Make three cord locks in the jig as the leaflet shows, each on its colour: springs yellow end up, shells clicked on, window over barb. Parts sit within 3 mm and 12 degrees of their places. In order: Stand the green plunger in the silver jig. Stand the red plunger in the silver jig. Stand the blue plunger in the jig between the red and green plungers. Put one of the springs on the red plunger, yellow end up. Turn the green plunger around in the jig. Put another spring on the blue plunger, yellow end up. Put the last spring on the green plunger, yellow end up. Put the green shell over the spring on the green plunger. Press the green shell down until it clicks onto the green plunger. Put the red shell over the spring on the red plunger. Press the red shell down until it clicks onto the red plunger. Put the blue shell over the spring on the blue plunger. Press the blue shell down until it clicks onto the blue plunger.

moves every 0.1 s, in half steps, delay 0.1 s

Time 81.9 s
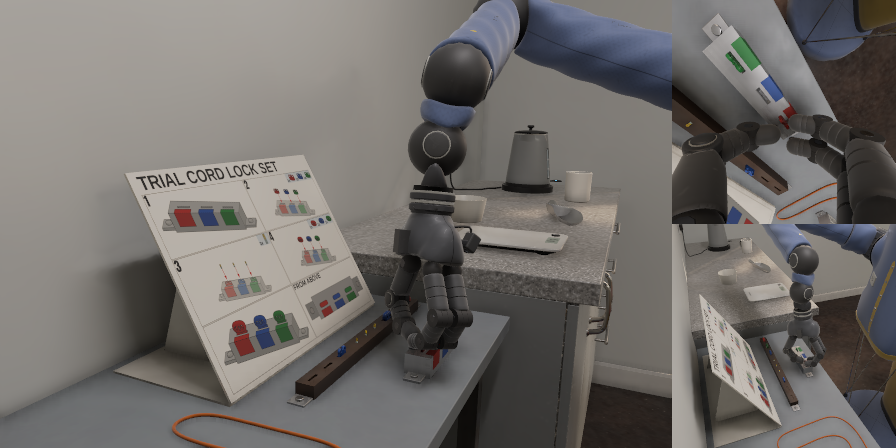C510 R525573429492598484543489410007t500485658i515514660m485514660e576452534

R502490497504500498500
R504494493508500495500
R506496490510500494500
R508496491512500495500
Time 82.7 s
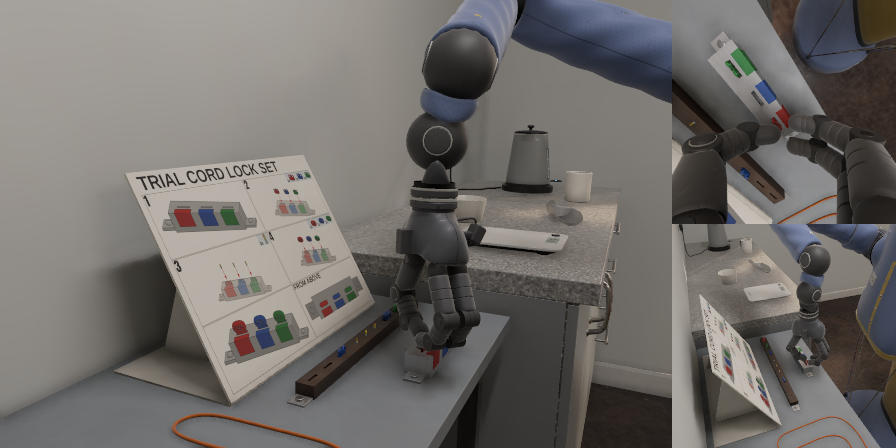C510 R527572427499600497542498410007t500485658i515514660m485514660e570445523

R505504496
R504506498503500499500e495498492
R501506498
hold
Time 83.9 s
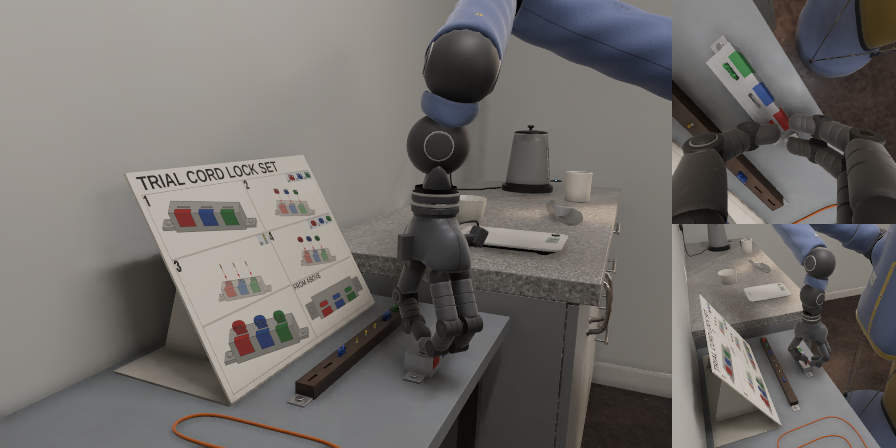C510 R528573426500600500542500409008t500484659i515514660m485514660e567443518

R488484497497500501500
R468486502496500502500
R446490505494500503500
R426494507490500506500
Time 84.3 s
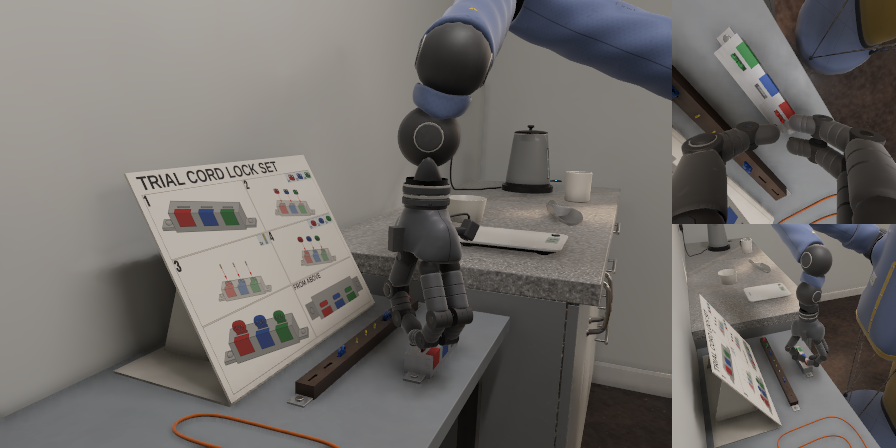C510 R523570427499600498542499409008t500484659i515514660m485514660e568443519

R415498506486500508500
R413500506484500507500
R423502508487500506500e501528522
R436508506491500507500
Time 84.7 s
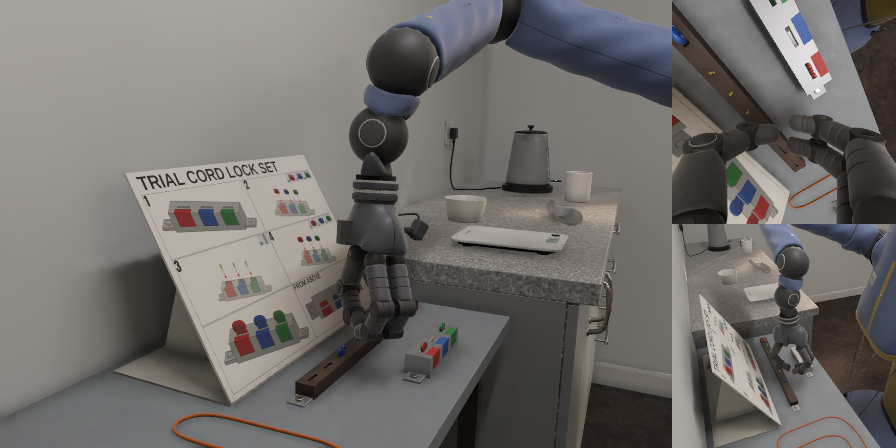C510 R505570429496599488543491410008t500484659i515514660m485514660e568449523

R457510502494500506500
R478514498
R494512499
hold
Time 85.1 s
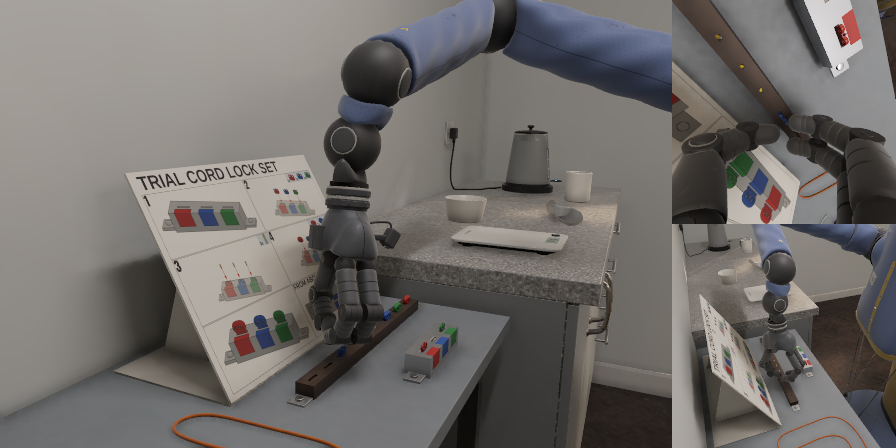C510 R497573430493598484543489410008t500484659i515514660m485514660e567453525

hold
hold
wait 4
R499500497
R499504497
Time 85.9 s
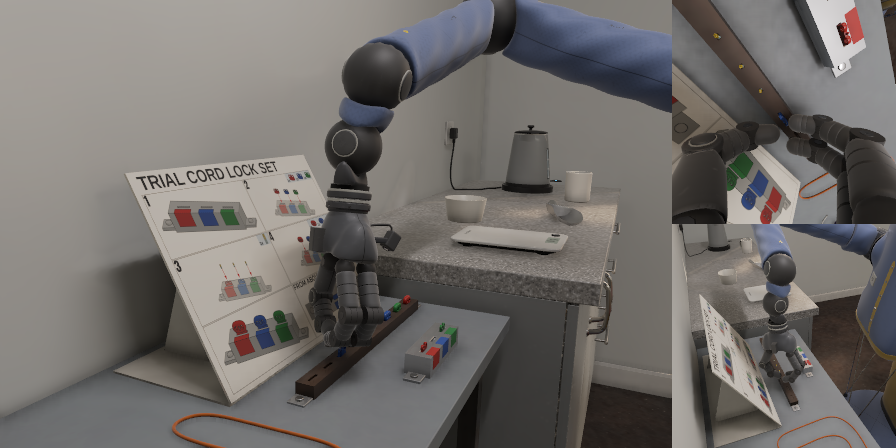C510 R497573430493598484543489410008t500484659i515514660m485514660e567454525

R499508497
R501510498
R501508498
R501508498
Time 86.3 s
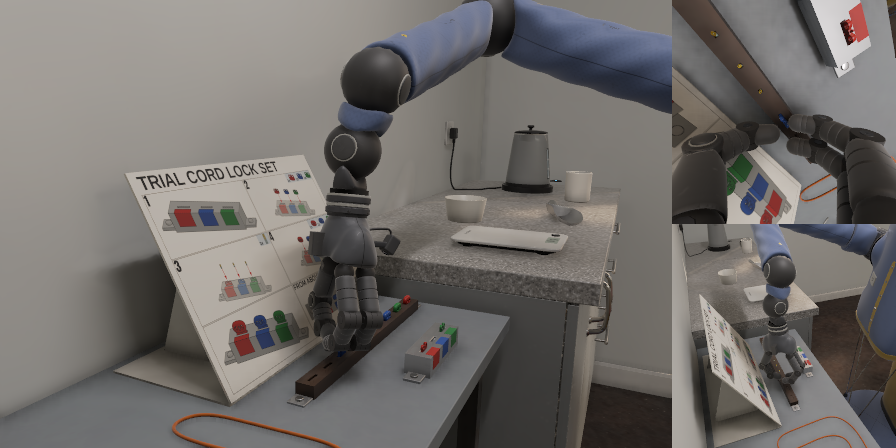C510 R497575430493598484543489410008t500484659i515514660m485514660e566455525

hold
R499502497
hold
Rt500505500i500495500m500496501
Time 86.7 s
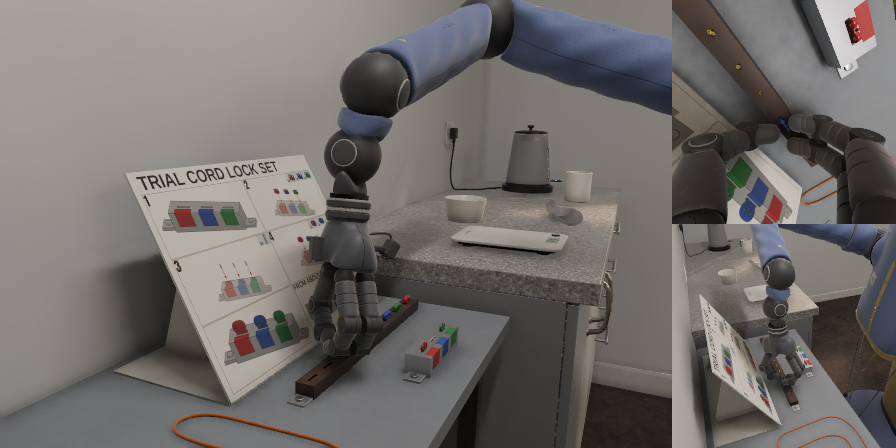C510 R497577430493598484543489410008t500484659i515514660m485514660e566456525

hold
Rt500505499i500495499m500495500
Rt500505500i500495500m500495500
Rt500501499i500499499m500499499
Rt500502499i500498499m500498499
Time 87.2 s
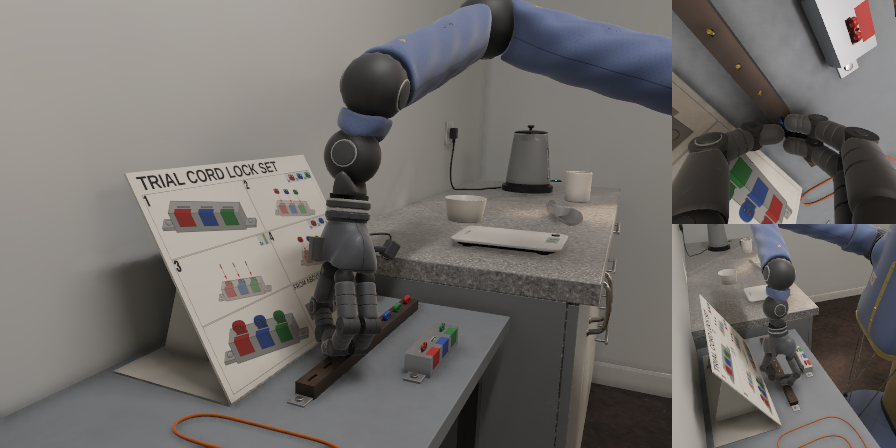C510 R497577430493598484543489410000t500489659i515509660m485509660e566456525

Rt500501498i500497498
Rt500500499i500499499
Rt500501499i500498499
R501498498t500501500
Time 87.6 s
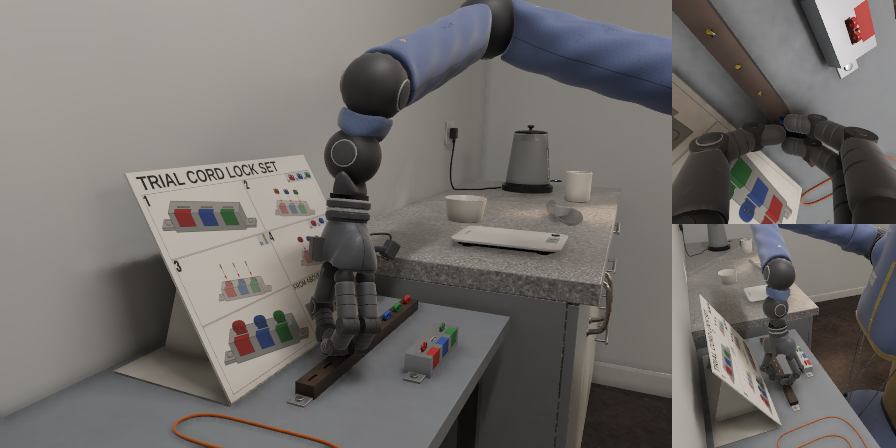C510 R497577430493598484543489410000t500490658i515509660m485508659e566456525

R501490498
R504480498
R518468501
R537464508i500498499
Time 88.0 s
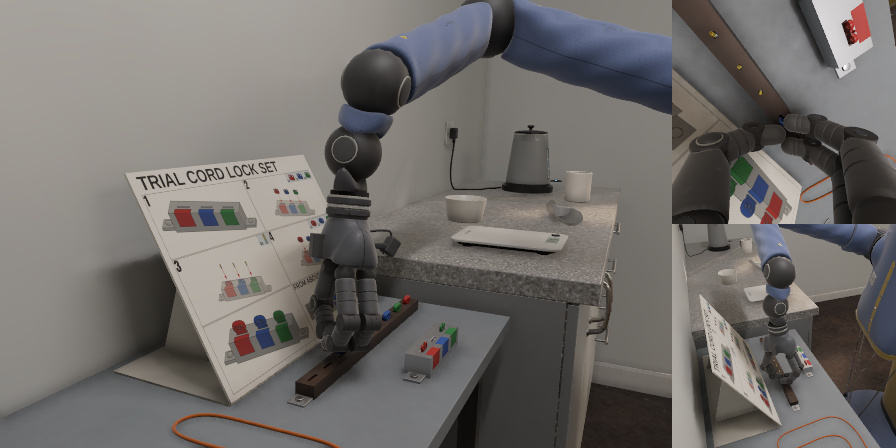C510 R497575430493598484543489410000t500490658i515509660m485508659e567455525

R565472515e541476533
R586486520
R593494523m500499500
R593498523t500502499i500497499
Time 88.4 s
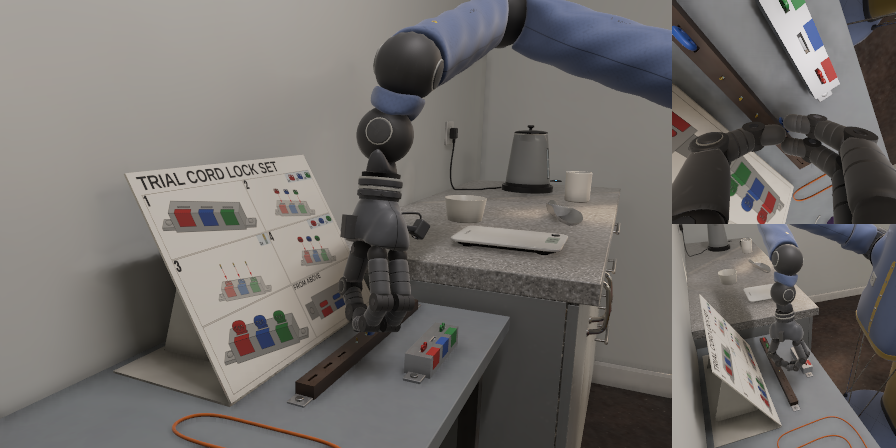C510 R510569433492598484543489410000t500490658i515509660m485508659e575450532

R579504519e542498539
R564510514501500498500t500503498m500498499
R537512508i500496498
R518514501t500502499i500497499m500500499
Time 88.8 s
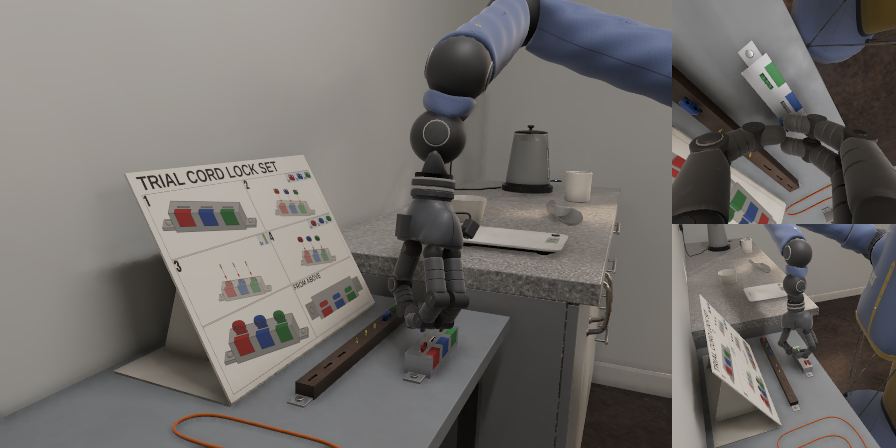C510 R527570437492598485543490410000t500490658i515508660m485507659e584449540

Rt500501499i500498499m500501500
hold
hold
hold
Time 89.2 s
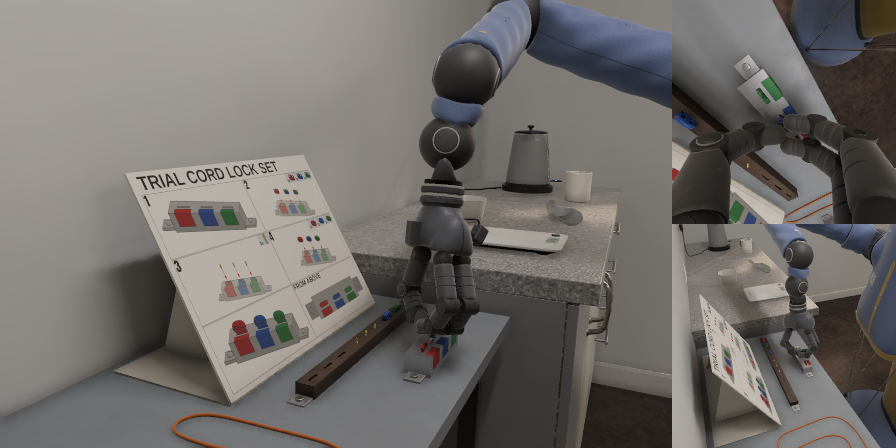C510 R530572438492598485543489410000t500490658i515508660m485507659e584451541

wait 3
R499500497
R499502497
hold
R501502498
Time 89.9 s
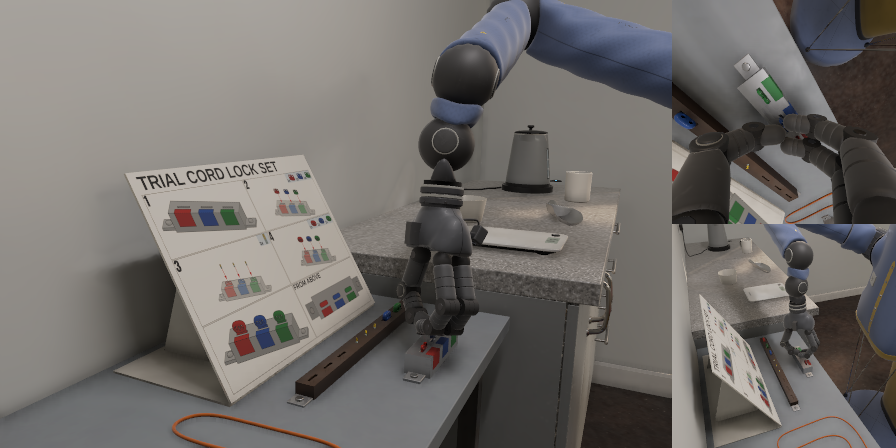C510 R529573438492599485543489410000t500490658i515508660m485507659e584451541

hold
R499502497
R499502497
hold
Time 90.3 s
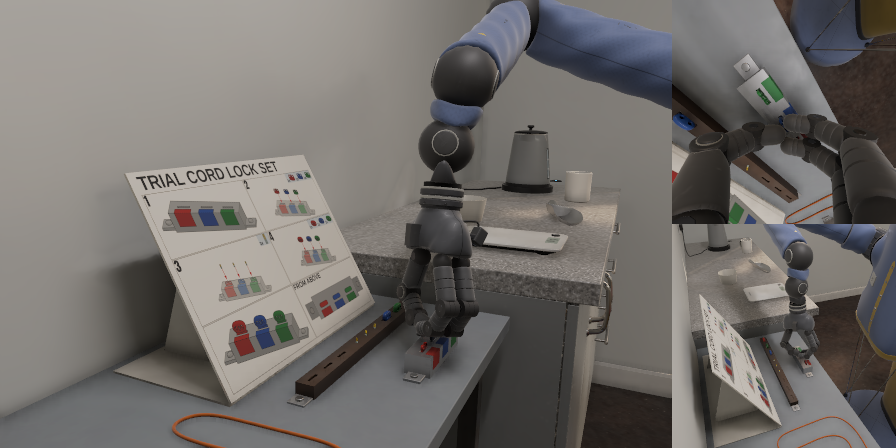C510 R529573438492599485543489410000t500490658i515508660m485507659e584451541

hold
hold
hold
hold
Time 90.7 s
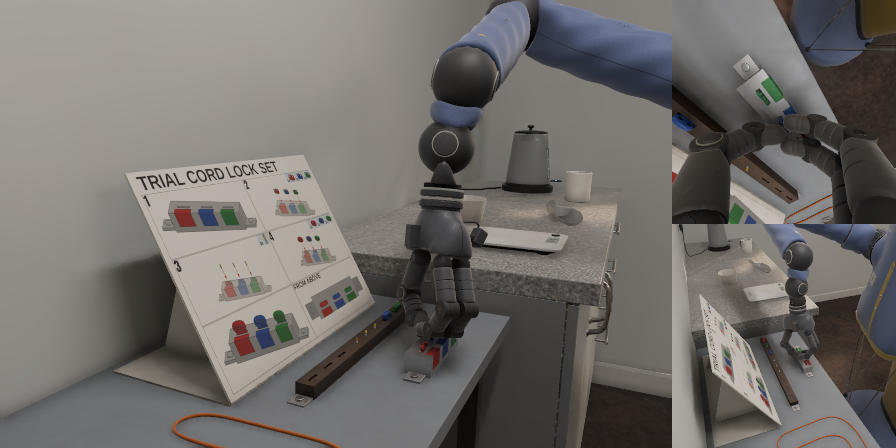C510 R530574438492599485543489410000t500490658i515508660m485507659e584452541

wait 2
Rt500501500i500499499
Rt500500499i500499500
Rt500498500i500502500m500502500
Rt500497500i500503500m500503500
Rt500495500i500505500m500505500
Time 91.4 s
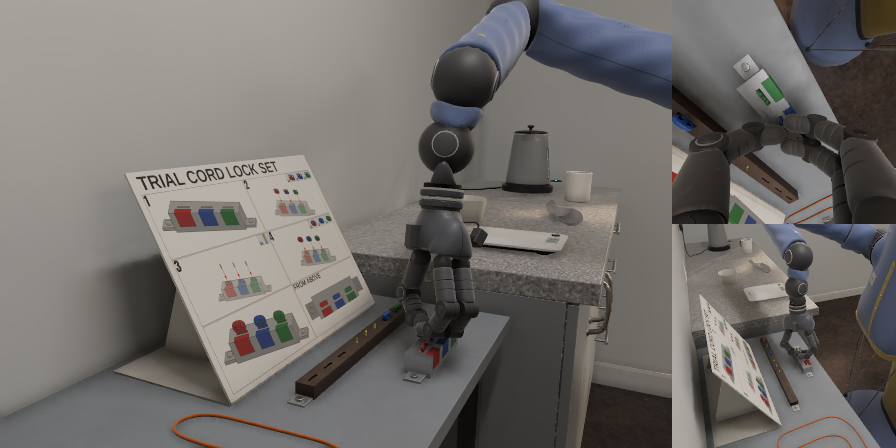C510 R529574438492599485543489410000t500490658i515509660m485507659e584452541

Ri500505500m500506501
Rt500497500
hold
hold
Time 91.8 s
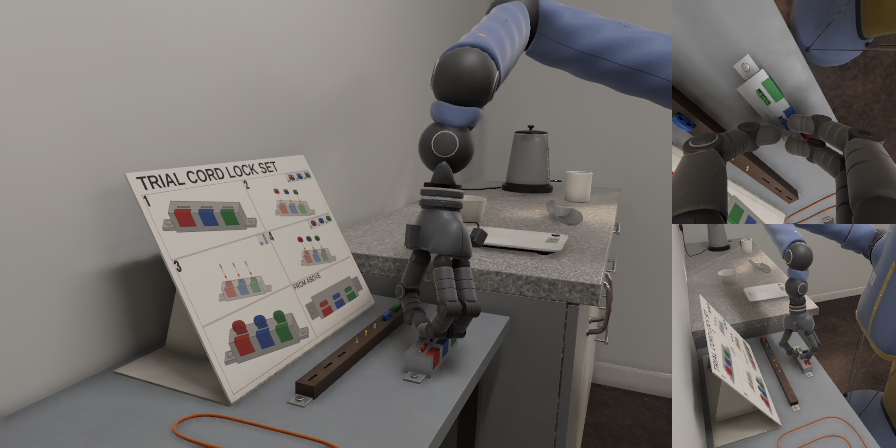C510 R529574438492599485543489410006t500485658i515514660m485513659e584452541

R501494498
R502490497
R500488496
R501490494503500499500
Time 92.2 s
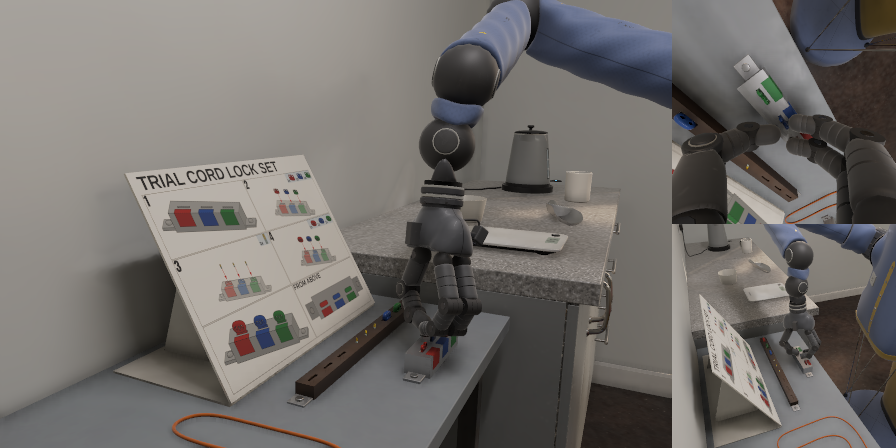C510 R530573438492599485543489410007t500485658i515515660m485514660e584451541

R504494493509500496500
R507496492512500495500
R506498490513500494500
R508498491513500494500
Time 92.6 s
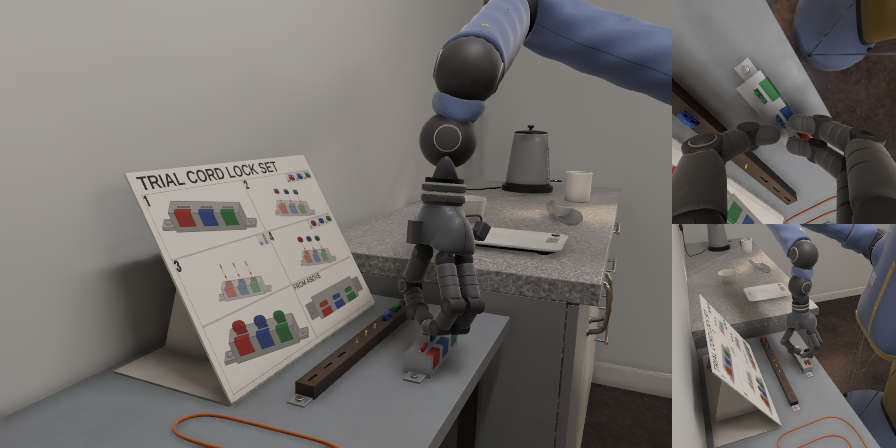C510 R531572437495599491543494410007t500485658i515515660m485514660e581448537

R508498491513500494500
R508500491510500494500
R505504491508500495500
R503506495
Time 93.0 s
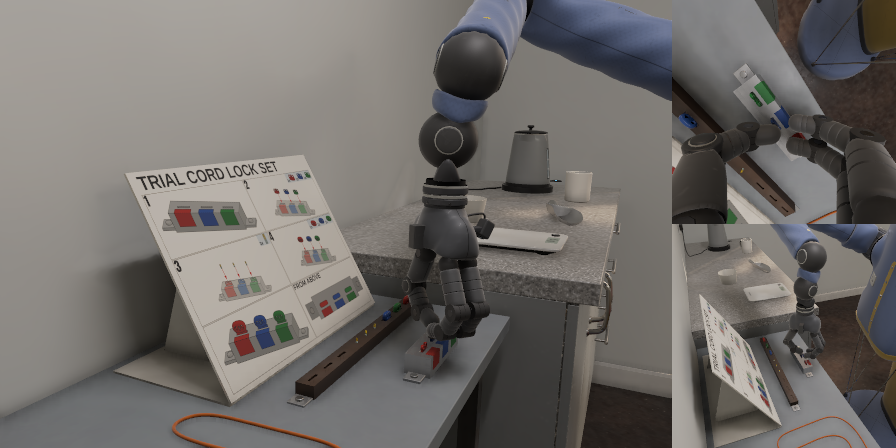C510 R532572436499600499542499409007t500485658i515515660m485514660e575444528

R501508498503500499500
R501506498
R499498497t500499501
hold
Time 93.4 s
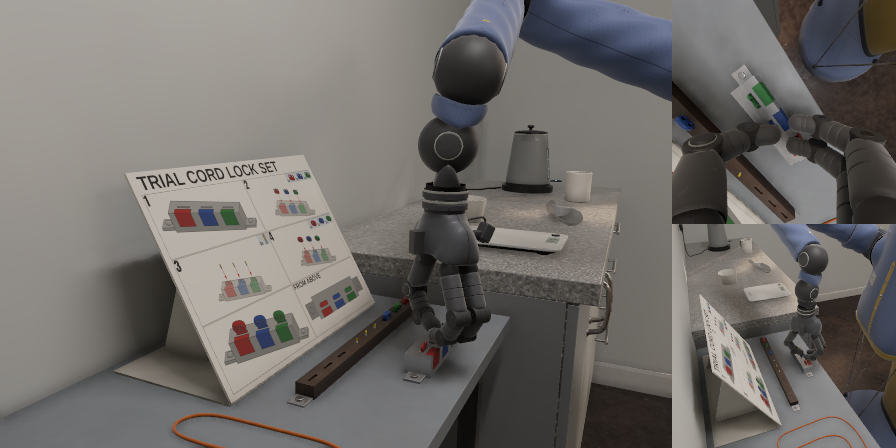C510 R533573436500600500542500409007t500485657i515515660m485514660e573444526

hold
hold
hold
hold
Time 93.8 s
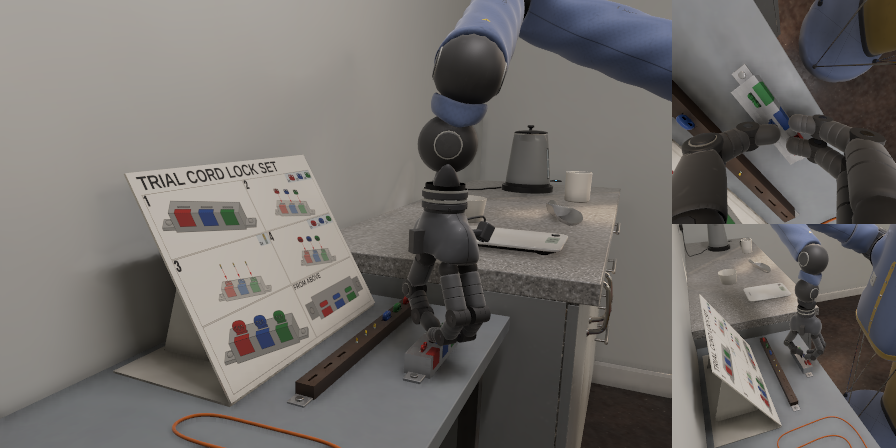C510 R532573436500600500543500410007t500484658i515515660m485514660e573444526

R501498498t500499501
R502492497
R499484497
R487478499502494501500
R474476501502486501500t500501499
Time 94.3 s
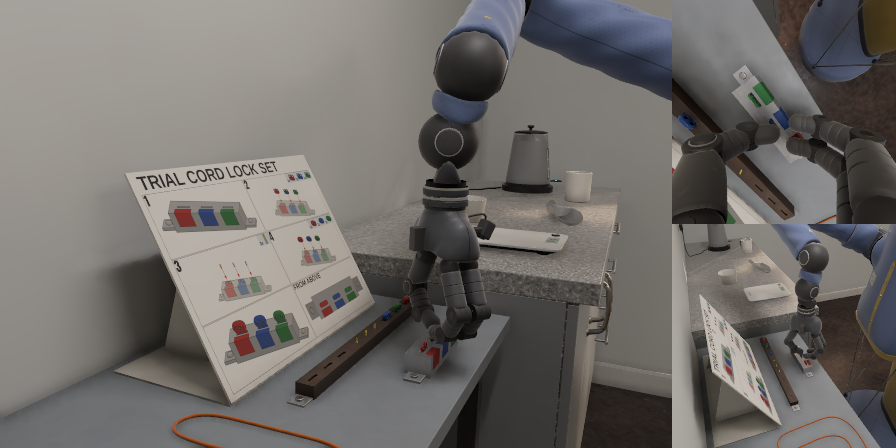C510 R532572436500600500543500409008t500484659i515515660m485514660e574443526

R472484500506468501500t500503499i500498499m500499500
R478492498510450503500t500501500i500499500m500500501
R478496498511442504500t500502499i500498499m500499499e490474466
R477496500510440506500t500503499i500497499m500497499e494474471
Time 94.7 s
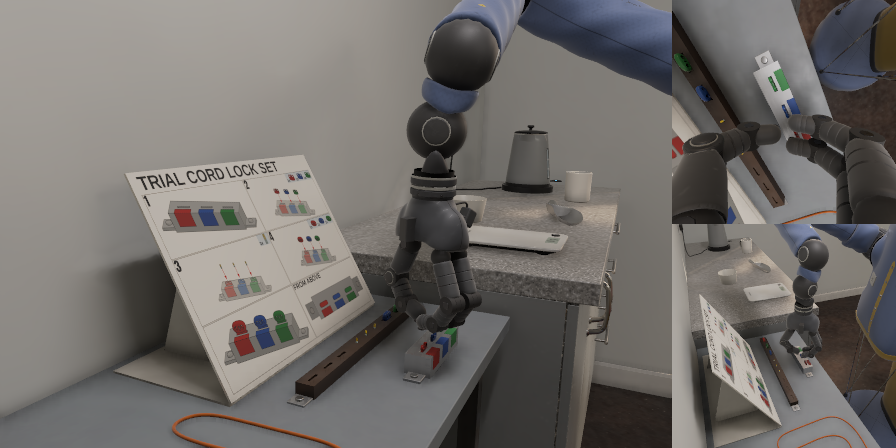C510 R527568436498600504562504422006t500485658i515514660m485514660e573439522

R474498501509440505500t500501500i500499500m500499500e496478472
R471498502510442503500t500499501
R468498502511442504500i500501501
R467500501510440506500
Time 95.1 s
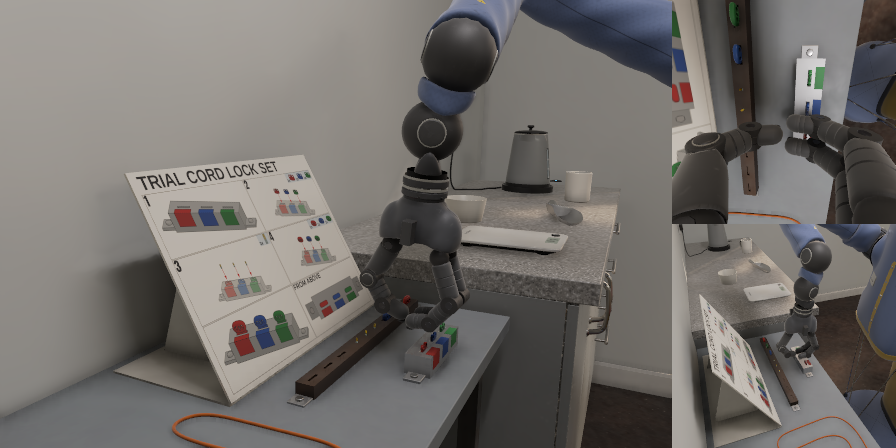C510 R521568437492599509589511457003t500487658i515512660m485512660e572433515

R468500500510440506500
R471498502510442506500e502488489
R476500502510440506500e504488493
R480502502510440503500e505492499
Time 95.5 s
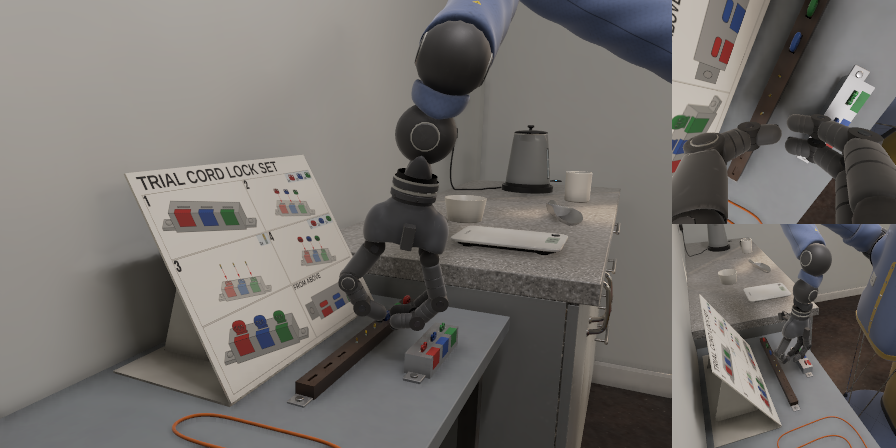C510 R514569438484598511599516501005t500485659i515513660m485512660e571430512

R483504501510440503500e507496504
R481506500509444505500
R477518500507466504500
R471528502503488502500
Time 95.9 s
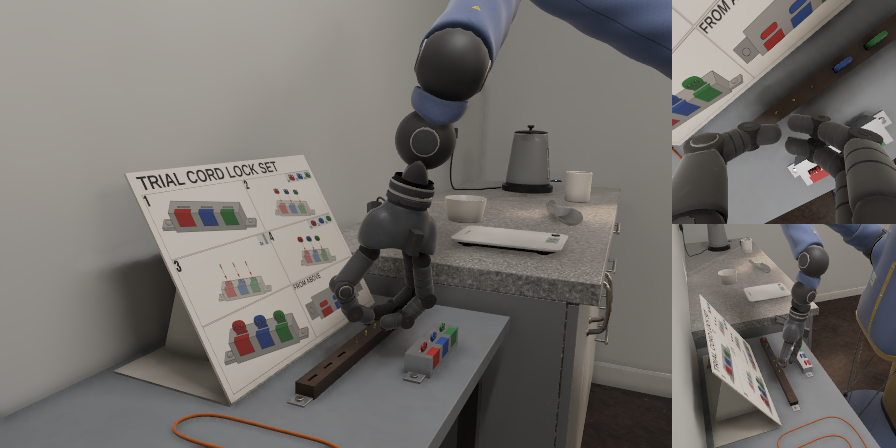C510 R510570439477597509588517544005t500485659i515513660m485512660e572428511

R479528499500498500500
R494520499
R501508498
hold
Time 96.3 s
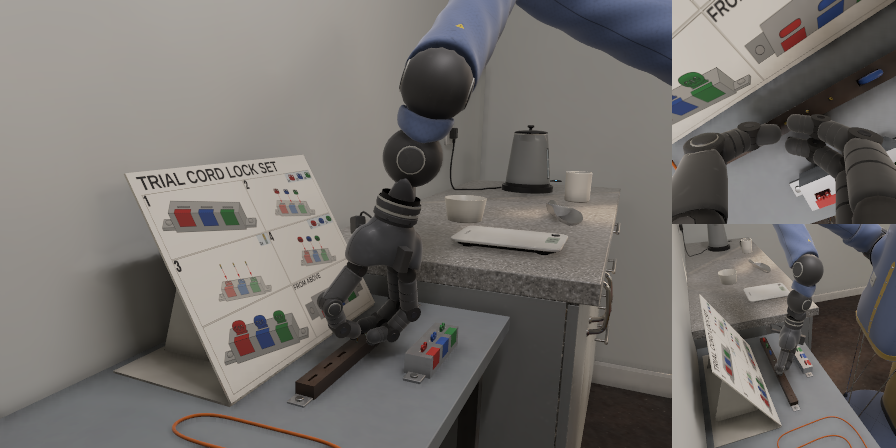C510 R505576439476597509586517549005t500485659i515513660m485512660e569433511

hold
hold
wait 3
R499500497
R498500496
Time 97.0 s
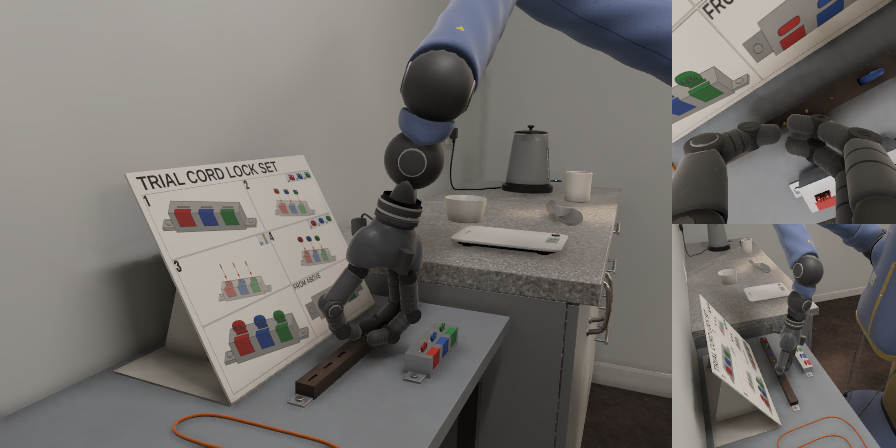C510 R506576439476597509586517549005t500485659i515513660m485512660e569433511

R498502496498500499500
R499502497
R501502498
R501502498
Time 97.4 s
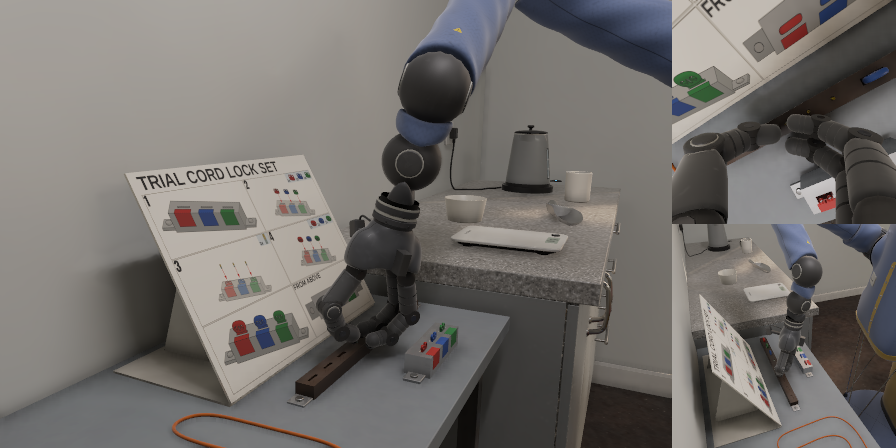C510 R505576439476597508586517548005t500485659i515513660m485512660e569434512

hold
hold
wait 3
R501496498502500501500
R501496498503500502500
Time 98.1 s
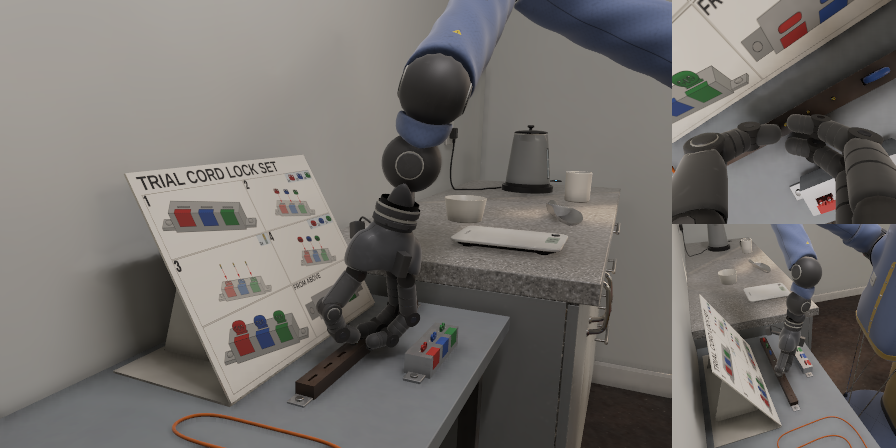C510 R505577439476597508586517549005t500485659i515513660m485512660e569434512

R502498497
hold
hold
hold
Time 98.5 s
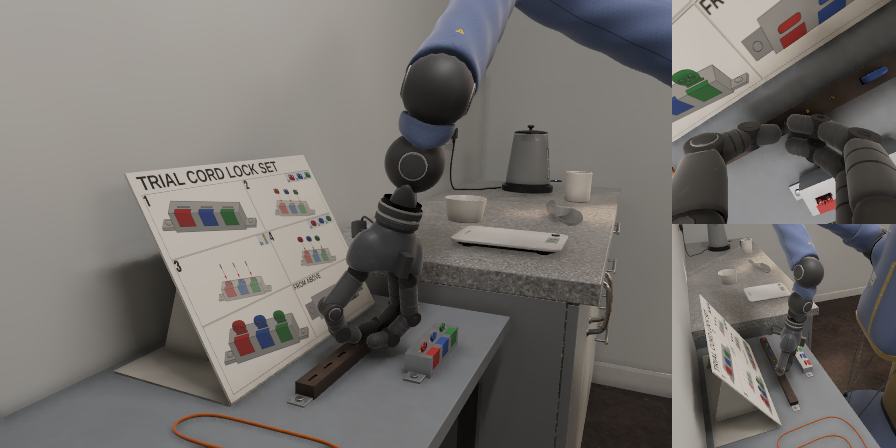C510 R505577439475596509586517549005t500485659i515513660m485512660e568434511

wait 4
R500498500499500502500
hold
R501500498
hold
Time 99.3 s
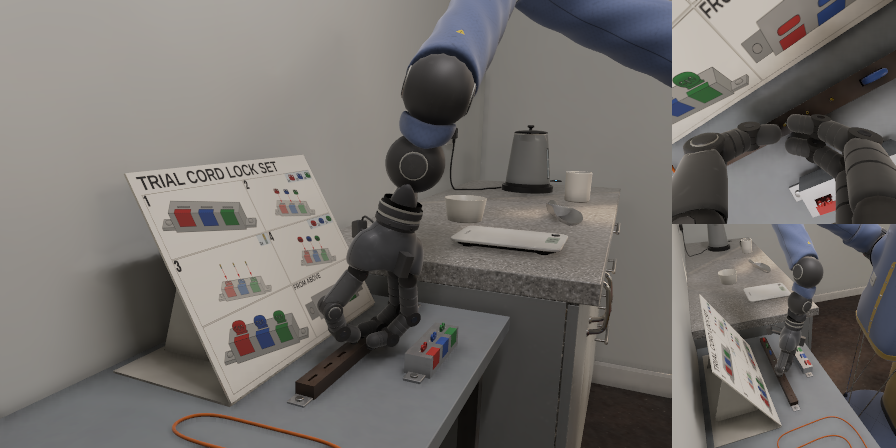C510 R505577439475596509585518549005t500485659i515513660m485512660e569434512

hold
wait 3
Rt500505500i500495500m500495500
hold
Rt500505500i500495500m500495500
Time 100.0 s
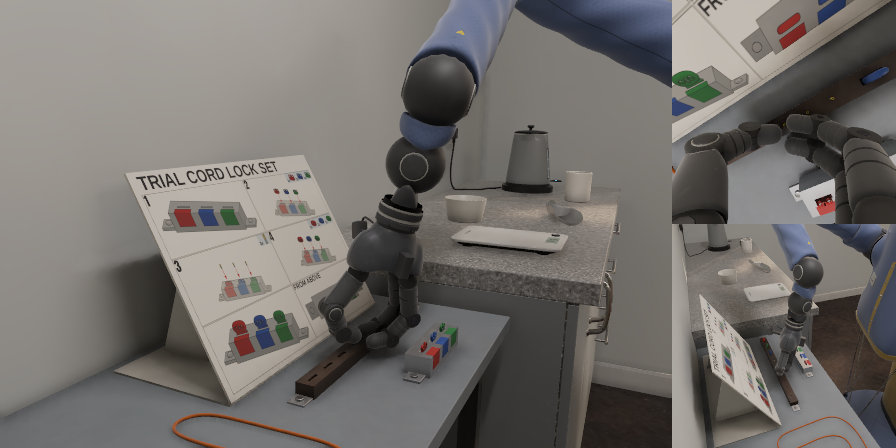C510 R505577439475596509585518549001t500487659i515511660m485511660e569434512

Rt500501499i500499499m500499499
Rt500501499i500499499m500499499
Rt500501499i500499499
Rm500499500
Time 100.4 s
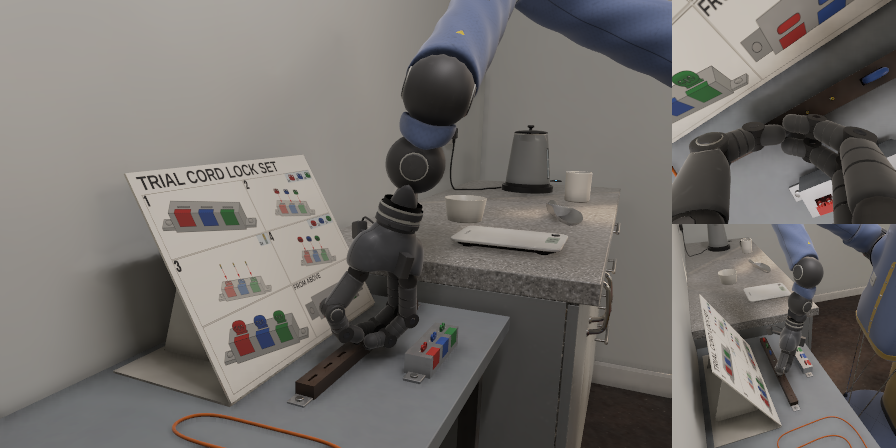C510 R505577439475596509585518549000t500490658i515508659m485508659e569434512

hold
hold
hold
Rt500498500i500502500m500503500
Rt500495501i500505501m500505501
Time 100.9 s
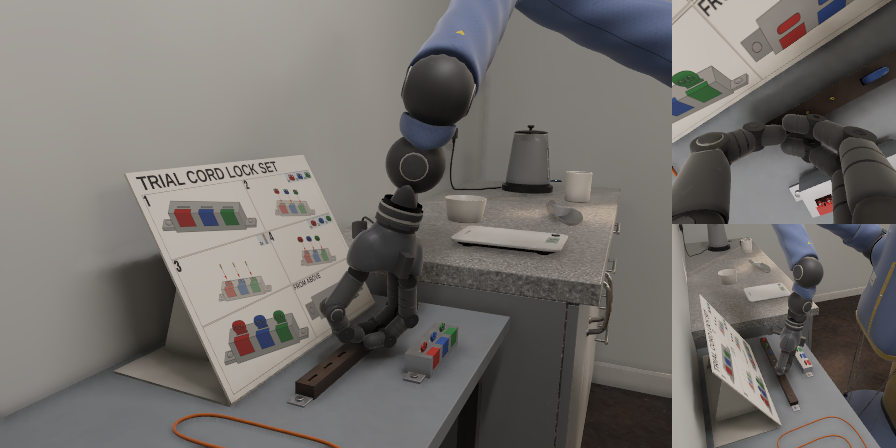C510 R505577439475596509585518549000t500491658i515507659m485507659e569434512

Rt500495501i500506501m500506501
hold
Ri500502500
hold
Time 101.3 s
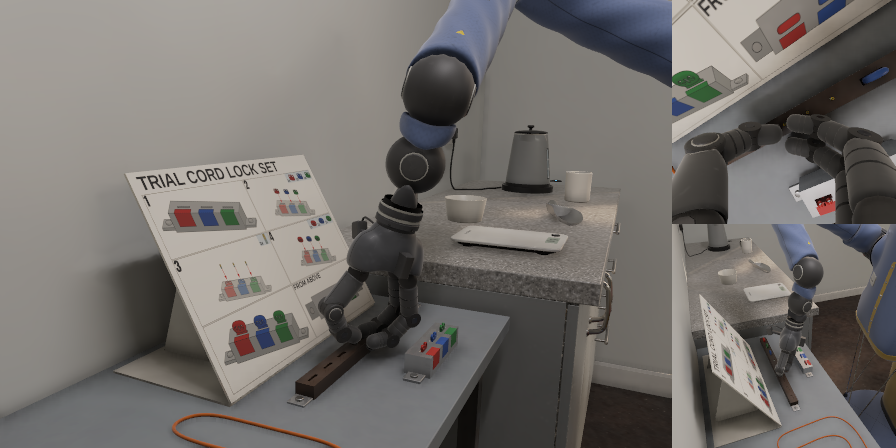C510 R505577439475596509585518549004t500486659i515513660m485513660e569434512

R499496497499500497500
R499496497500498496500
R499498497
hold
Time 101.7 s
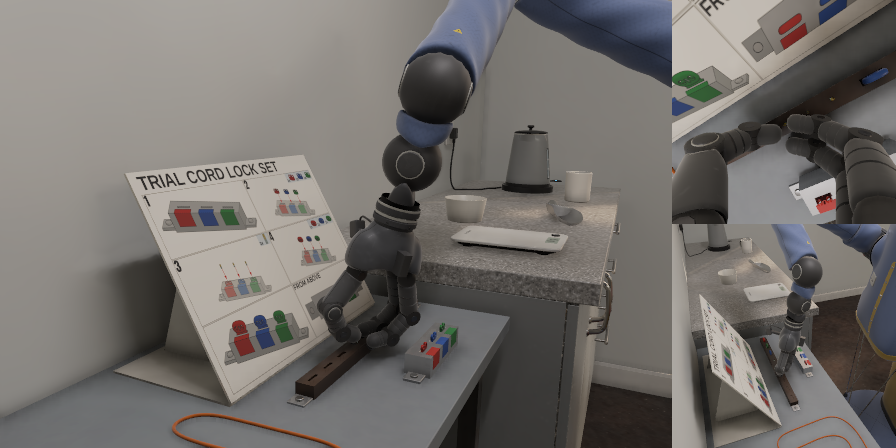C510 R505577439476597509585516549005t500486659i515513660m485513660e569434512

hold
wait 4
R501498498502502501500
R501498498502504504500
hold
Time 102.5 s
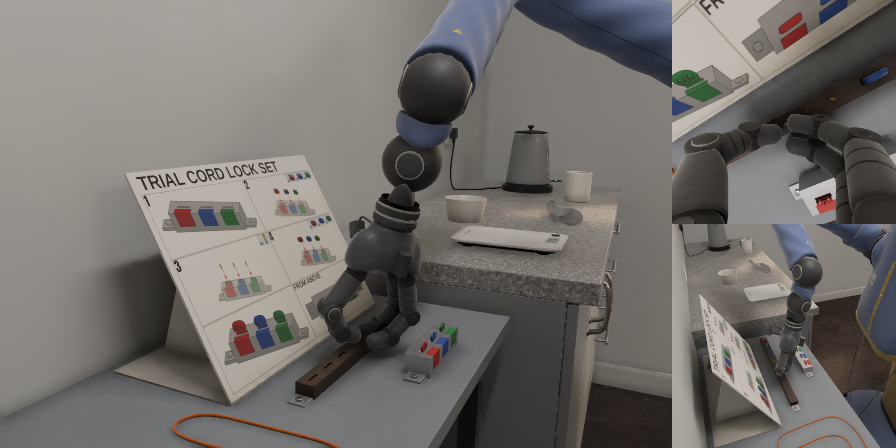C510 R505577439476597509586516549005t500486659i515513660m485513660e568434511

hold
R501500498
hold
hold
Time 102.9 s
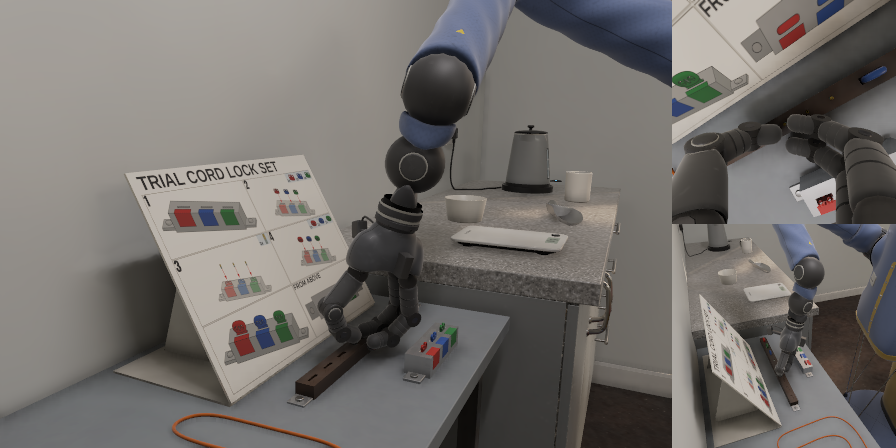C510 R506577439475596510586517548005t500486659i515513660m485513660e568434511

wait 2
Rt500505500i500495500m500495500
R499498497
Rt500505500i500495500m500495500
Rt500501499i500499499m500499499
Rt500501499i500499499m500499499
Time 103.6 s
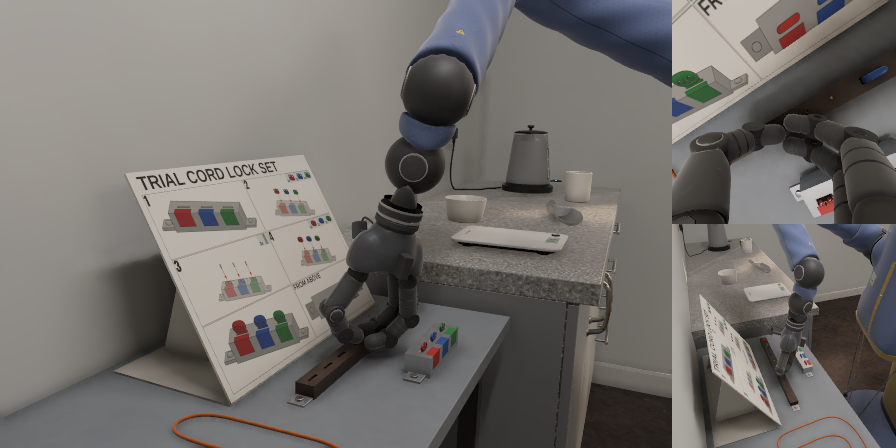C510 R505577439475596510586517548000t500490659i515509660m485509660e568434511

Ri500498499m500499499
hold
R501494498
R501488498
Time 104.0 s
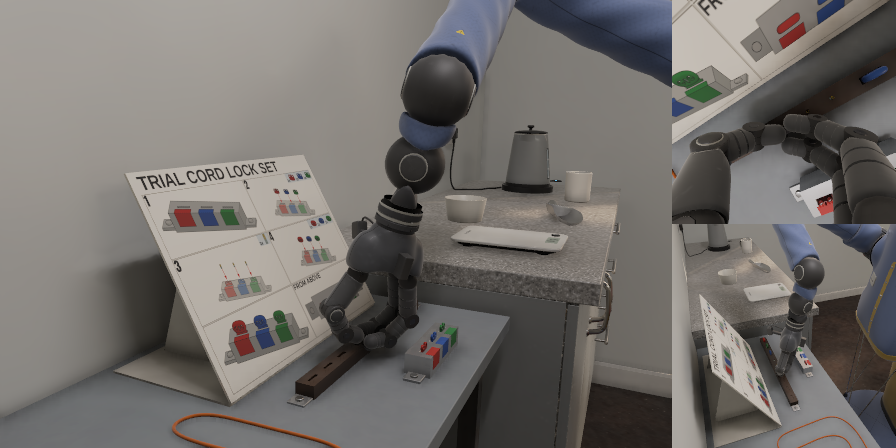C510 R505577439475596510586517548000t500490658i515509660m485508660e568434511

R505476496e510484499
R510464492e515474497
R525460485e518470497
R549468473
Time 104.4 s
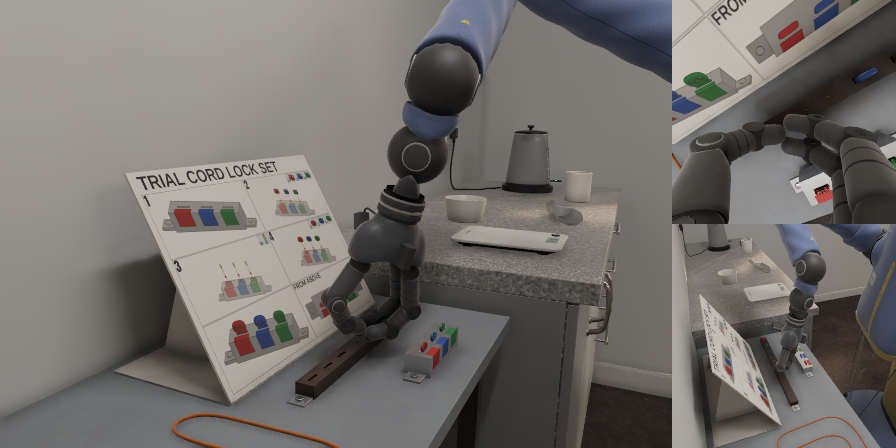C510 R506572439475596510586517548000t500490658i515509660m485508660e570430510

R565480464
R572492461499498497500
R566500462
R553504469e496494486
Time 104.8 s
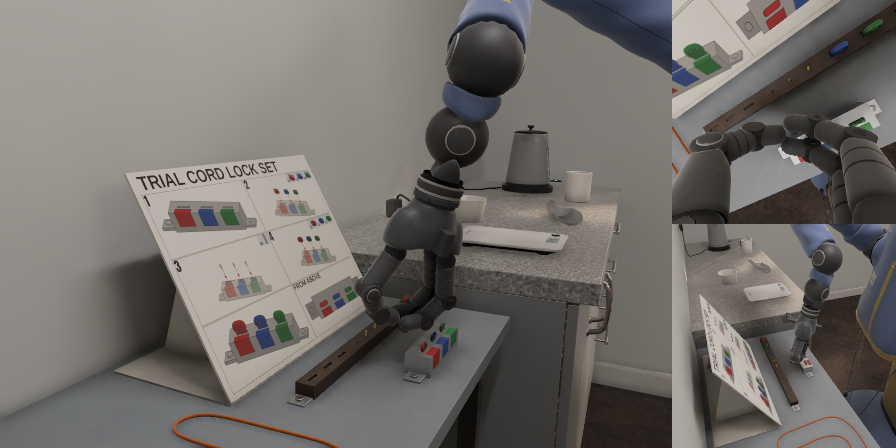C510 R519568432475596510586517549000t500490658i515509660m485508660e572425508

R538508478e494498487
R520512486e491506495
R506510494
hold
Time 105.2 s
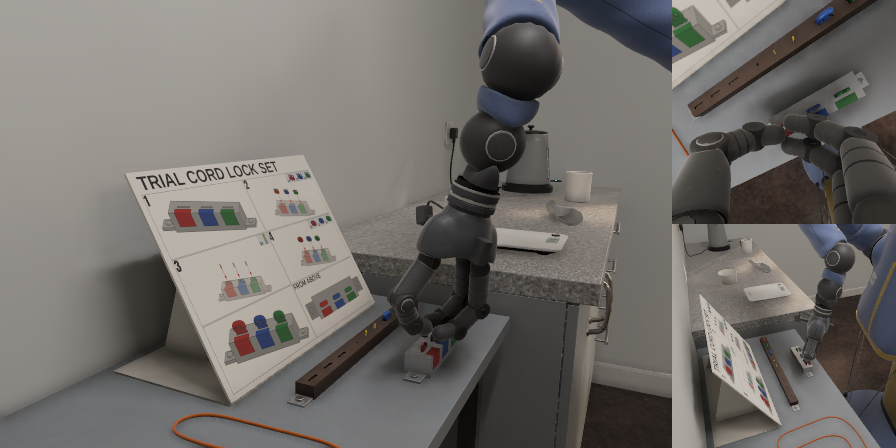C510 R527570428476596510586517549000t500490658i515509660m485508660e571424505

hold
hold
hold
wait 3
R502502497
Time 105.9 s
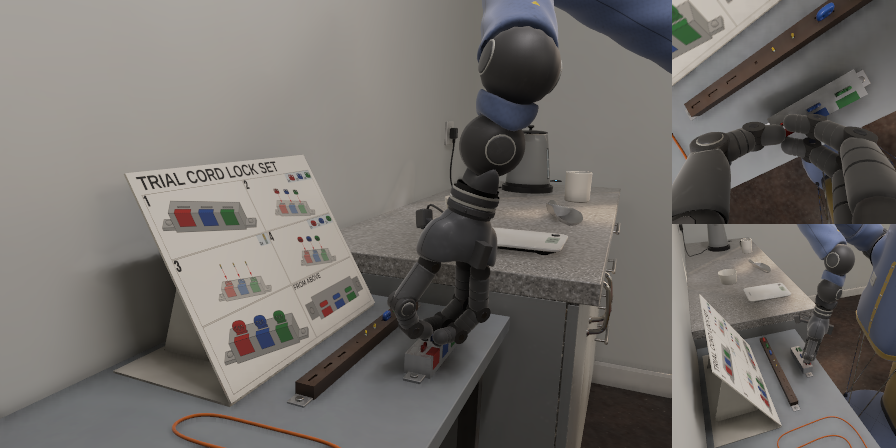C510 R527571428476597509586517549000t500490658i515509660m485508660e571425505

R502504497
R502504497
R500502496
R499502497
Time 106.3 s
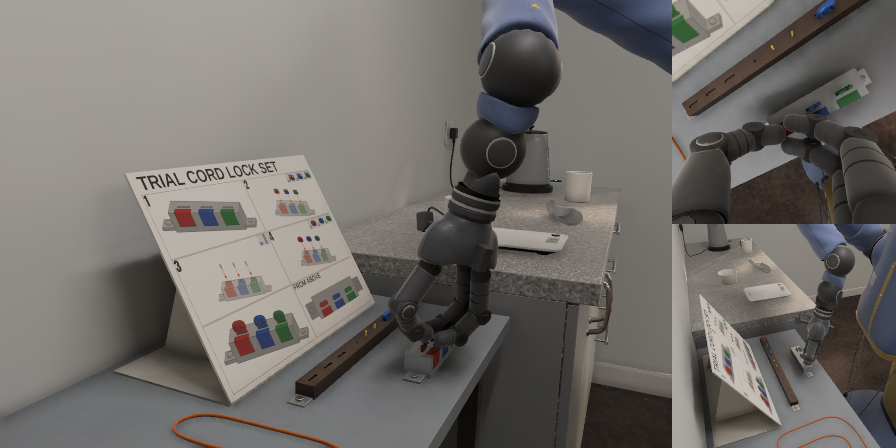C510 R528571427476597509586517549000t500490658i515509660m485508660e570426505

R501502498
hold
hold
Ri500499500
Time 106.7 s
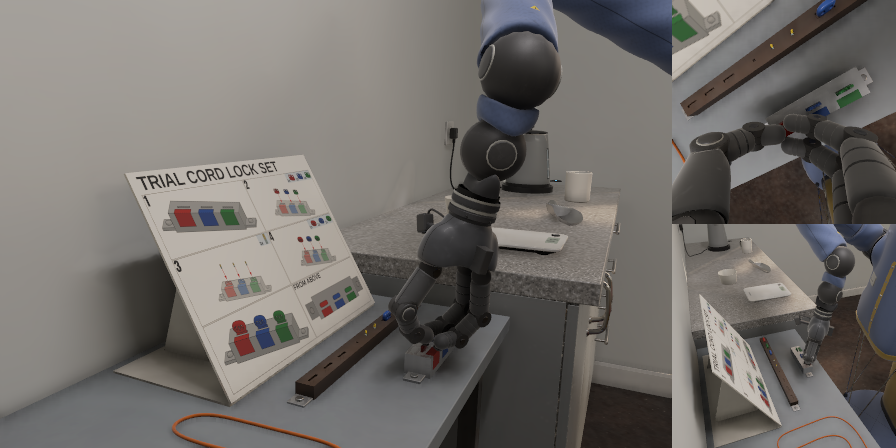C510 R528572427476597509586517549000t500490658i515509660m485508660e570426505

Rt500499500i500501500m500501500
Rt500497500i500502500m500503500
Rt500495500i500505500m500505500
Rt500495500i500505500m500506500
